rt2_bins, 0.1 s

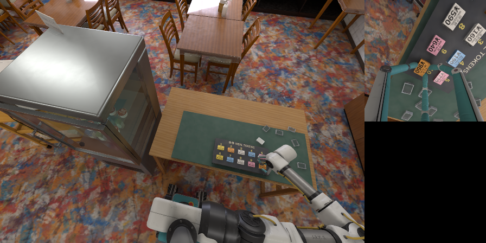R 421 -460 55, 7 -5 -100, 100 3 7, 29, tips 0 -30 200, 13 9 200, -15 8 200. Base. Camera 46 3 1128, 47 12 -88, 23 -97 -1

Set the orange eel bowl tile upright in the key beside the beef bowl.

0 128 128 127 132 132 128 234 128 128 128 128 128 128 128 128 128 128 128 128
